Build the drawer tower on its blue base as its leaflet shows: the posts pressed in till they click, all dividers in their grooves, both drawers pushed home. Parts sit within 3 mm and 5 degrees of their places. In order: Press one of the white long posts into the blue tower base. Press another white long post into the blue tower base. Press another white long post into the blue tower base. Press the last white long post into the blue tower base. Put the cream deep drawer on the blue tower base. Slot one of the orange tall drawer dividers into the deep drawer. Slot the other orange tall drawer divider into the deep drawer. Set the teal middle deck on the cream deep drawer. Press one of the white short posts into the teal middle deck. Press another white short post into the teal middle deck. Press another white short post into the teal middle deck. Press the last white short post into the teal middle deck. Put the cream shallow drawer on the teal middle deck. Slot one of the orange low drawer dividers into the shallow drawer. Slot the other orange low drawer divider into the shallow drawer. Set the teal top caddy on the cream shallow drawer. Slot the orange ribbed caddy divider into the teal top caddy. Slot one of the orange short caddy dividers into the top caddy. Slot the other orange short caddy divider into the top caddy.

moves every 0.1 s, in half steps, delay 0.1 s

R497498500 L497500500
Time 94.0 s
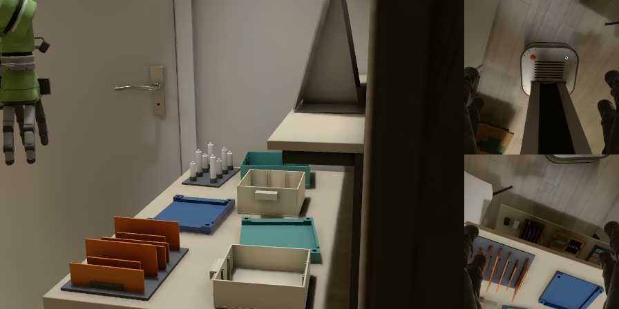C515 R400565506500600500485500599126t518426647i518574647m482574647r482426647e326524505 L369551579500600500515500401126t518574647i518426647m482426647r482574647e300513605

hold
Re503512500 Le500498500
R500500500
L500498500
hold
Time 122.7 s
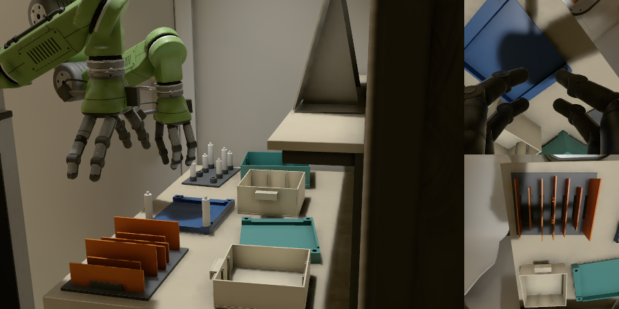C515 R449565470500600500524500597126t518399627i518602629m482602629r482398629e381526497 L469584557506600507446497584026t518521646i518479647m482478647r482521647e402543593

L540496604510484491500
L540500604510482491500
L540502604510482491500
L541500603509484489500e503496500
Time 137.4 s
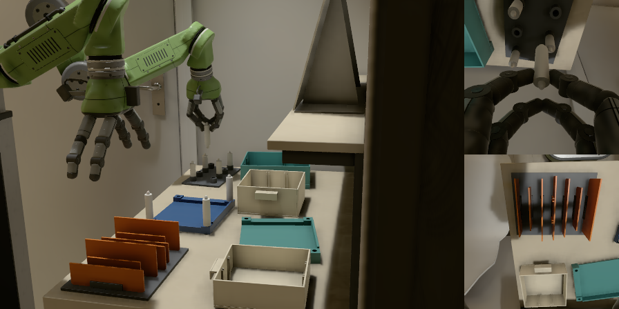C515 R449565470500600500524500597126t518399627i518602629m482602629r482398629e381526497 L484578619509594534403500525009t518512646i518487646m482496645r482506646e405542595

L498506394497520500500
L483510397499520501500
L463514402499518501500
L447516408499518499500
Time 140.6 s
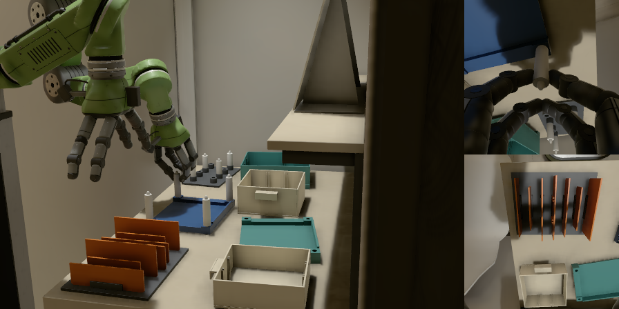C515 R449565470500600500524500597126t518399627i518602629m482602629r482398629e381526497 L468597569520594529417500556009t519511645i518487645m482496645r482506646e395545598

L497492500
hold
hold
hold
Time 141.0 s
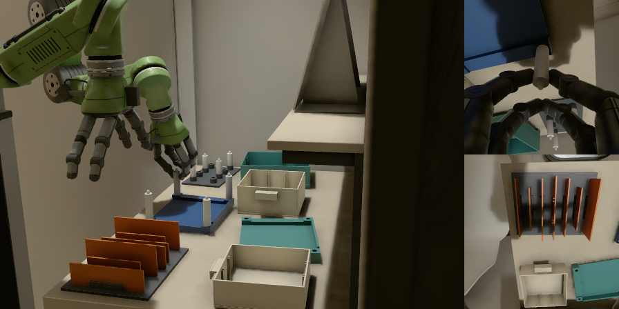C515 R449565470500600500524500597126t518399627i518602629m482602629r482398629e381526497 L468596569520594529417500556009t519511645i518487645m482496645r482506646e395544598

R510498496500498500500t500506505i500493504m500493504r500507504 L499502501
R525498491500496500500t500511510i500487508m500487508r500513508e525492491 L499506501t500481491i500528485m500528482r500472483
R546498485500488500500t500511509i500487508m500487508r500513508e542488484 L499506501t500493497i500510496m500510495r500490495
R559496485500478500500t500512509i500488508m500488508r500512508e555488480 Lt500501500i500499500m500499500r500501500
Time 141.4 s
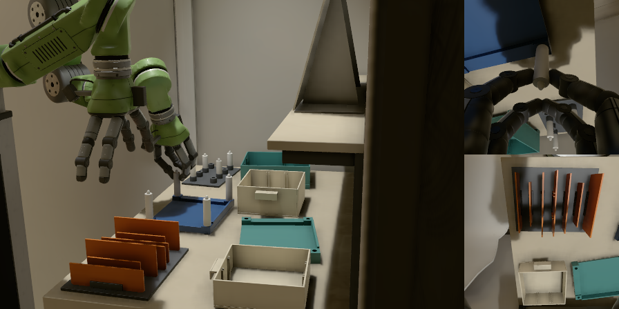C515 R456565467499600500518500598126t518410636i518589637m482589637r482411637e386524495 L468597569520593529417500556010t519513645i518486645m482496646r482507646e395544598

R553494490499470499500t500513509i500488508m500488508r500512508e548488484 Li500499500m500499500r500501500
R539494495499466499500t500512508i500489508m500489508r500511508 Lt500501500i500499500m500499500r500501500
R523494501500464497500t500511506i500489506m500489506r500511506 Lt500501500i500498500m500499500r500501500
R517494504500464497500t500510503i500487504m500487504r500513504 L497496500t500505500i500495500m500494500r500506500
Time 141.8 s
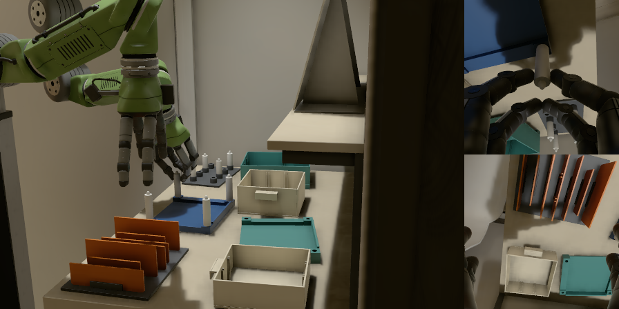C515 R464564467500600500492500600126t518425646i518576646m482576646r482424646e394522492 L468597569520594529417500556015t519515646i518484646m482493646r482509646e395544598

R521494503499464499500t500508501i500486502m500486502r500514502 L497486500t500509500i500493500m500486500r500512500
R531494499500464500500t500505500i500489500m500489500r500511500 L499476501
R539498495500464500500t500503500i500489500m500489500r500511500 L499466501t500503501i500498501
R544498492500466500500t500504500i500489500m500489500r500511500 L503462500t500498501i500502501m500501500r500498500
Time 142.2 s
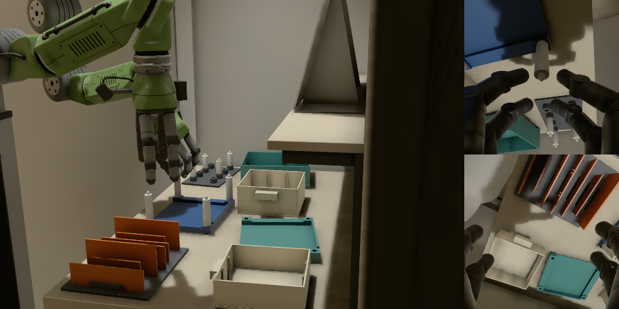C515 R470563466499600500469500595113t518432647i518561647m482561647r482439647e400519490 L468592569520594529417501556029t519523646i518478646m482481646r482519646e395543598

R544500492500466497500t500509500i500488500m500488500r500512500 L521458500494494500500i500504500
R540502494500468497500t500511500i500489500m500489500r500511500 L541460501487490501500t500495500i500505500
R529506496499476499500t500510500i500489500m500489500r500511500 L567476499480484502500t500495500i500504500
R517506498499486499500t500509500i500488500m500488500r500512500 L587494497476480500500t500499500i500501500
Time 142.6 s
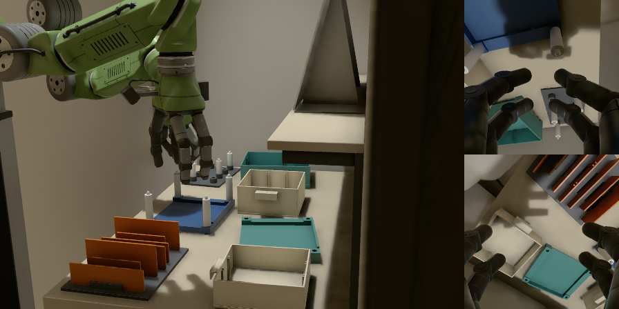C515 R479564464499600500448500585085t518445647i518546647m482546647r482454647e408517488 L479585568517596520413506548018t519517647i518483646m482484646r482516646e401543594

R510504499t500509500i500488500m500488500r500512500 L598506498473476500500t500494498i500509497m500510497r500490497
R501502501500498500500t500509500i500488500m500488500r500512500 L596514499472476501500t500498500i500501500m500501500r500500501
Rt500510500i500488500m500488500r500512500 L592520498473478503500t500495498i500506498m500505498r500495498
Rt500510500i500488500m500488500r500512500 L585522499474480501500t500501501i500497502m500496502r500504502
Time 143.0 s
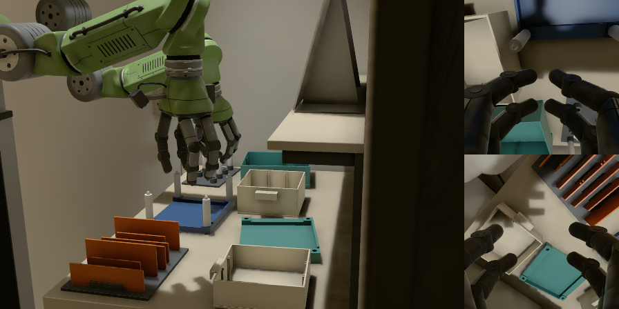C515 R480565464499600500446500584058t518457647i518531647m482531647r482469647e408518488 L499589567513599504406511531010t519514645i518488645m482489645r482511645e417542589

Rt500510500i500488500m500488500r500512500 L564518499482484500500r500503501
Rt500512500i500487500m500487500r500513500 L538514501489490499500i500497501
Rt500512500i500488500m500488500r500512500 L516508499493496498500r500502500
Rt500513500i500494500m500494500r500506500 L504502499m500499500
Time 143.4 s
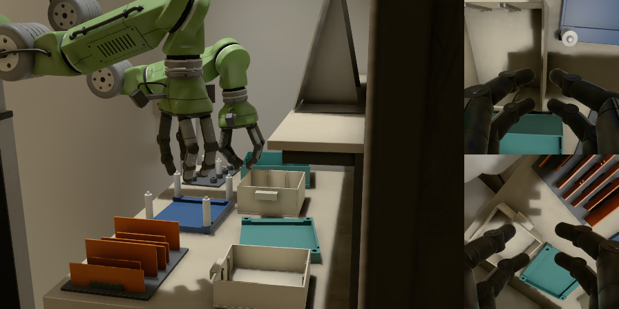C515 R480565465500600500447500584032t518470647i518518647m482518647r482482647e408518488 L507592567512599497404513524014t519515647i518485646m482485647r482515647e425540588

Rt500513500i500496500m500496500r500504500
Rt500507499i500498499m500498499r500502499
Rt500506497i500488495m500488495r500512495
Rt500503500i500499500m500499500r500501500
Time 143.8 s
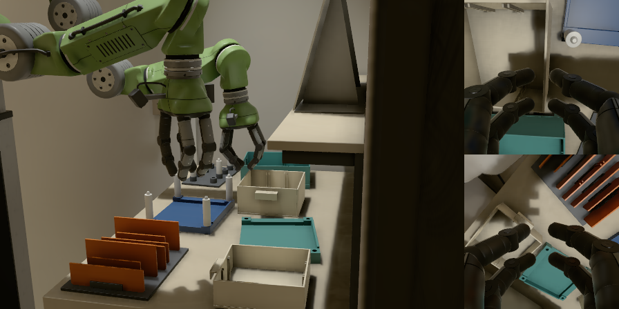C515 R480565464500600500447500585014t518482646i518512646m482512646r482488645e408518488 L507592567513599497404513524015t519516647i518485646m482485647r482515646e425540588

Rt500503500i500497499m500497499r500503499 L497506500
Rt500510497i500487495m500487495r500513495 L497520500
Rt500500501i500504501m500504501r500496501 L497530500
Rt500499502 L497534503
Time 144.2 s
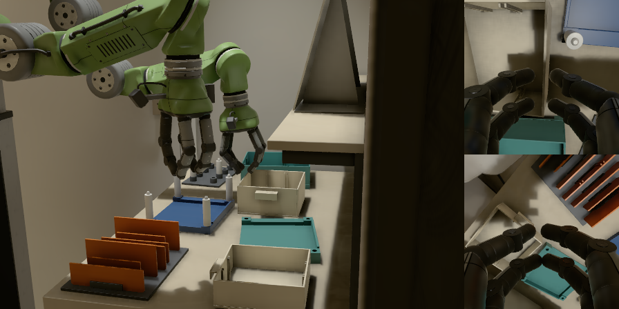C515 R480565464500600500447500585004t518487646i518507644m482509645r482491645e408518488 L507596567513599497404513524015t519516647i518485646m482485647r482515646e424541588

Rt500497502 L499530501500500500500t500495500i500504500m500505500r500495500
L499522501
L499510499t500495500i500504500m500505500
L499504501t500495500i500504500m500506500r500495500
